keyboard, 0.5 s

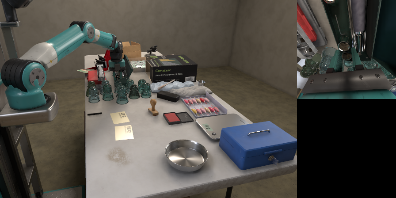R -191 456 1317, 0 100 0, 98 0 20, 27. Camera 538, 0 42 91, 100 0 0

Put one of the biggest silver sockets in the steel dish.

> d1 r64 s14 e1 x27
